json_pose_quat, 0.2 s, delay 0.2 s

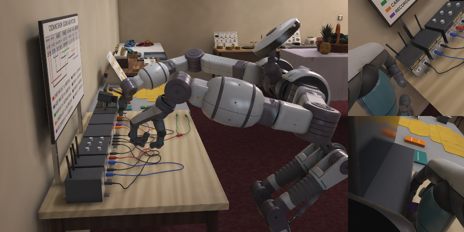R 936 -495 27, 26 -7 -96, -12 -99 4, 2, tips 18 42 131, 30 73 136, 9 56 79. L 783 557 232, 0 0 -100, -93 37 0, 6, tips 24 -39 133, 26 -77 135, 9 -55 92. Base. Camera 793 1691 702, -8 -95 -30, -100 9 0
{"right": {"position": [0.936, -0.495, 0.027], "rotation": [0.029, 0.989, -0.055, 0.133], "gripper": 0.002, "thumb": [0.018, 0.042, 0.131], "index": [0.030, 0.073, 0.136], "middle": [0.009, 0.056, 0.079]}, "left": {"position": [0.783, 0.557, 0.232], "rotation": [0.000, -0.560, 0.829, -0.002], "gripper": 0.006, "thumb": [0.024, -0.039, 0.133], "index": [0.026, -0.077, 0.135], "middle": [0.009, -0.055, 0.092]}, "base": [0.000, 0.000, 0.000]}

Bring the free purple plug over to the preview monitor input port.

{"right": {"position": [0.939, -0.493, 0.026], "rotation": [0.030, 0.989, -0.054, 0.131], "gripper": 0.003, "thumb": [0.017, 0.042, 0.132], "index": [0.031, 0.074, 0.136]}, "left": {"position": [0.784, 0.557, 0.231], "thumb": [0.025, -0.039, 0.133], "index": [0.026, -0.078, 0.135], "middle": [0.009, -0.055, 0.093]}}
